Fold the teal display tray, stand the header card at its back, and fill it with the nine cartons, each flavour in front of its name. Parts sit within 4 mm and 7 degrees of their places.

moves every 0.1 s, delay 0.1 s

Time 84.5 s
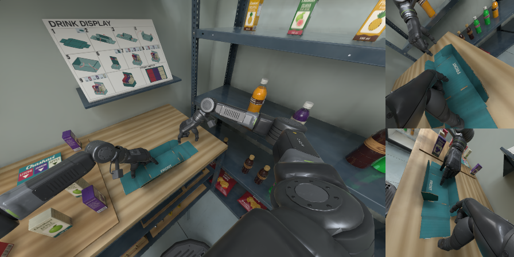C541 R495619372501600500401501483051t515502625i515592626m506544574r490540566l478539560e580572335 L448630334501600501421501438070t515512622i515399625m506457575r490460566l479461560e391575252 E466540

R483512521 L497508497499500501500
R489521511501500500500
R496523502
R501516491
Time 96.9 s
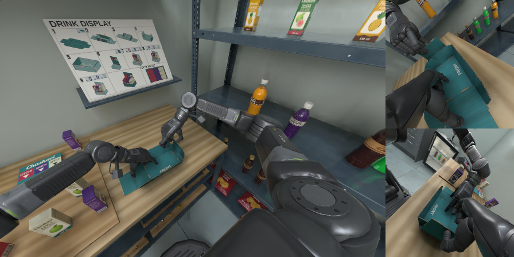C541 R478610354494600496421493439026t516519606i516575607m506544575r490540566l479539560e566573341 L448630334501600501421502439066t516510622i515402626m506457575r490460566l478460559e391575252 E466540

R524488517
R522484515
R516483510
R510484505
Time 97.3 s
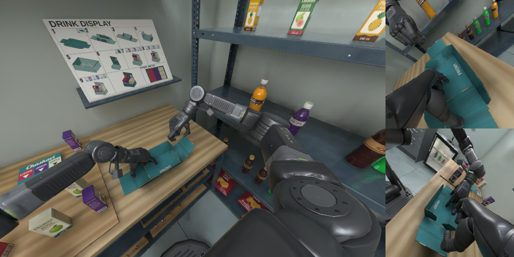C541 R487605360494600496421493439026t516519606i516575607m506544575r490540566l479539560e570571340 L447630334501600501421502439066t516510622i515402626m506457575r490460566l478460559e391575252 E466540

R504489502
hold
hold
hold
hold
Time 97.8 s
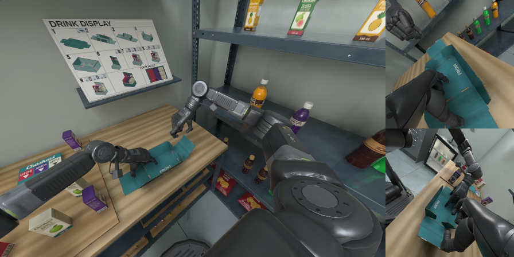C541 R489602361494600496421493439026t516519606i516575607m506544575r490540566l479539560e571569340 L448630334501600501421502439066t516510622i515402626m506457575r490460566l478460559e391575252 E466540

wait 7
Ri500500501
Rt500498504i500503506m500500504
Rt501491513i501512515m499505522
Rt500481517i503523516m499528543
Rt498473512i506524510m500554544
Rt499479505i506516502m501552527
